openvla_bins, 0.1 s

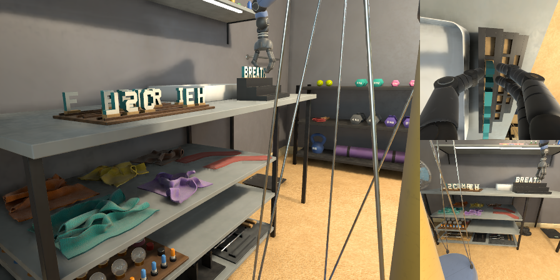R 318 -417 1654, 5 98 19, 85 6 -53, 23, tips 0 -23 176, 15 22 178, -15 23 178. Base. Camera 906, -2 -98 -21

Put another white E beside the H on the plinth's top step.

127 115 123 128 128 128 39 128 128 128 128 128 128 128 128 128 128 128 128
